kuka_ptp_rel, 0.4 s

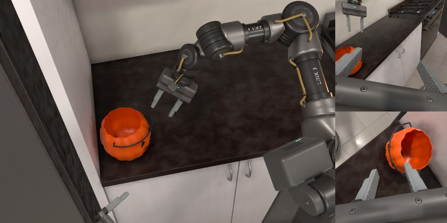R joints 125 48 -111 108 -55 18 -132, 568 -235 219, 32 42 -85, 86 25 45, 51. L joints 62 51 -31 134 -53 24 -113, 391 106 272, -4 -96 -29, -89 16 -42, 110. Torso joints 715. Camera 52 378 1160, 40 -50 -77, -82 -57 -7

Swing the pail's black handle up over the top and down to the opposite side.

R: PTP_REL {A1 3.55, A2 0.90, A3 -0.68, A4 -0.11, A5 -1.26, A6 2.89, A7 -0.13}
R: GRIP(79.7)
L: PTP_REL {A1 -0.11, A2 0.01, A3 -0.03, A4 0.04, A5 0.03, A6 -0.06, A7 -0.10}
SET_torso({t1 0.8})
